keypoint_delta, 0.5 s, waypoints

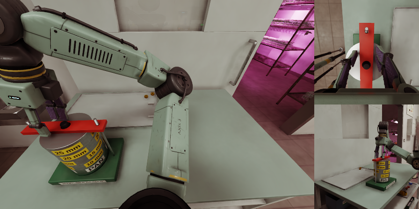R -299 243 210, -23 97 -1, -5 0 100, 50. Base. Head -3 40. Camera 488, 0 64 77, 100 0 0

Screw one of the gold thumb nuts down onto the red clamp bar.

R519479552472499533515497516 E499500
